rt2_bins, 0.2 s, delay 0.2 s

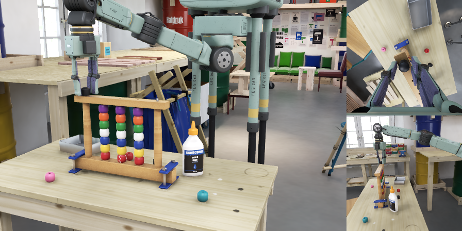R 876 -177 250, 0 0 -100, -92 39 0, 35. Camera 1731 499 414, -88 -41 -23, -42 91 0

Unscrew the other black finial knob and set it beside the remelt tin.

0 128 128 128 128 128 61 255
